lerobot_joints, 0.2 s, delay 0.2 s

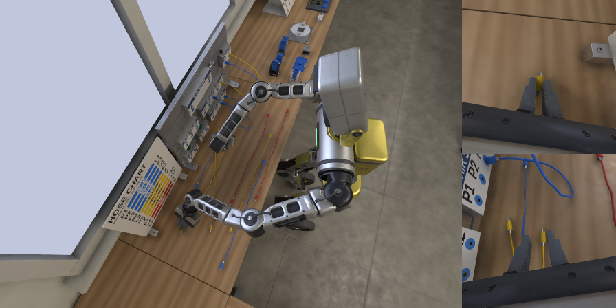R joints 93 -4 -125 58 -85 99 -27, 497 -111 77, -6 -64 -77, -100 8 1, 27. L joints 77 27 -100 48 -130 71 -81, 637 374 32, 29 56 -77, 89 -45 1, 12. Torso joints 363. Base. Camera 329 456 1155, 11 -39 -91, -99 -14 -6
{"right_j1.pos": 93.1, "right_j2.pos": -4.5, "right_j3.pos": -124.7, "right_j4.pos": 57.6, "right_j5.pos": -85.4, "right_j6.pos": 98.7, "right_j7.pos": -27.2, "right_grip.pos": 24, "left_j1.pos": 76.7, "left_j2.pos": 26.9, "left_j3.pos": -99.8, "left_j4.pos": 48.0, "left_j5.pos": -130.3, "left_j6.pos": 71.4, "left_j7.pos": -80.7, "left_grip.pos": 11, "t1.pos": 362.5, "forward.pos": 0.0, "left.pos": 0.0, "turn_left.pos": 0.0}

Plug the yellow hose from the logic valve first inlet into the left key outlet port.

{"right_j1.pos": 88.3, "right_j2.pos": -7.3, "right_j3.pos": -126.1, "right_j4.pos": 49.9, "right_j5.pos": -87.5, "right_j6.pos": 96.4, "right_j7.pos": -30.2, "right_grip.pos": 24, "left_j1.pos": 76.4, "left_j2.pos": 27.1, "left_j3.pos": -99.5, "left_j4.pos": 44.1, "left_j5.pos": -129.6, "left_j6.pos": 68.7, "left_j7.pos": -83.9, "left_grip.pos": 0, "t1.pos": 362.6, "forward.pos": 0.0, "left.pos": 0.0, "turn_left.pos": 0.0}
